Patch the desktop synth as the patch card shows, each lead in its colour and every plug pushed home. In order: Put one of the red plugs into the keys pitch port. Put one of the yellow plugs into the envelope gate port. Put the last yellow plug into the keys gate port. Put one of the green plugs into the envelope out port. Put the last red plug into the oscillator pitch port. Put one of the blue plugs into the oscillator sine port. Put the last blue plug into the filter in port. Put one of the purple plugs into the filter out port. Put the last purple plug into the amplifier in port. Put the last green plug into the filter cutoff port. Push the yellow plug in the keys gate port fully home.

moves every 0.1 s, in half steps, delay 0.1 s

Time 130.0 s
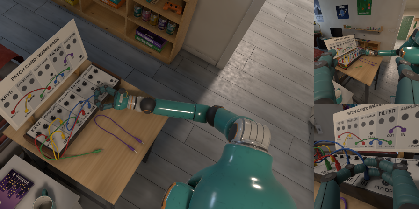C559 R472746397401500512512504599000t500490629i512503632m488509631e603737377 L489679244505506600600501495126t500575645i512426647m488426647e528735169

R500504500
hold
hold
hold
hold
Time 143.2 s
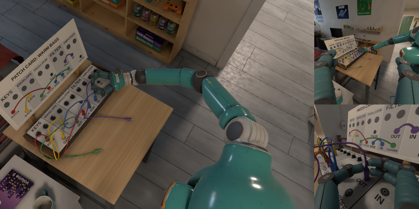C559 R466746411404502473473500596012t500485630i512513630m488514631e580707398 L489678244505506600600502495126t500575645i512426647m488426647e527735169

Rt500500499i500501500m500501500
Rm500499500
R511500502
R523498505
R536496506
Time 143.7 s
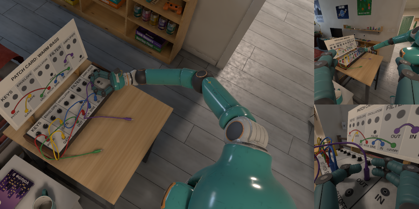C559 R467746411404502473473500596018t500482629i512517630m488517630e581707399 L489678244505506600600502495126t500575645i512426647m488426647e527735169

R545496504
R559496495498498496500
R568496489500500489500
R566496479503508473500
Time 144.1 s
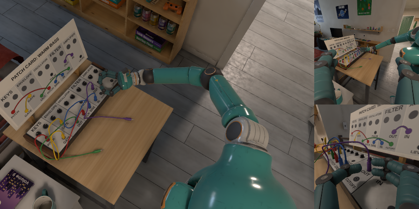C559 R477745411404503472472500596018t500482629i512517630m488517630e591704401 L489678244505506600600502495126t500575645i512426647m488426647e527735169

R560496468507514457500
R555496458511518444500
R552500447515520434500
R549502444517520429500
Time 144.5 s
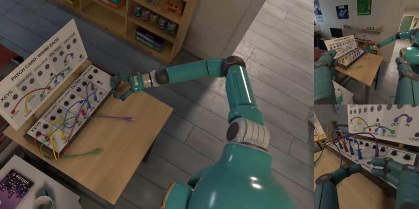C559 R490745405407532482482503598018t500482629i512517630m488517630e607687406 L489678244505506600600502495126t500575645i512426647m488426647e527735169

R546504445516518427500e473410505
R545506446516516427500
R542512443511512423500
R535516448507510422500
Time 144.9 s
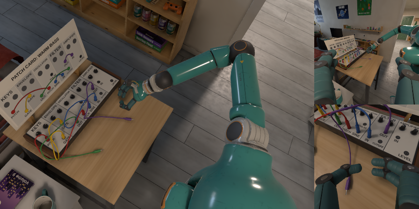C559 R500746393434576500497497600018t500482629i512517630m488517630e604669407 L489678244505506600600502495126t500575645i512426647m488426647e528734169

R527516454500508421500
R520518461494508427500
R512524470494506445500
R508526480495502468500
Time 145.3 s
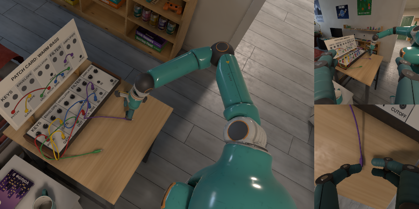C559 R508750383485599503502497600018t500482629i512517630m488517630e585675407 L489678244505506600600501495126t500575645i512426647m488426647e528735169

R505516491497502486500
R501506499
hold
hold
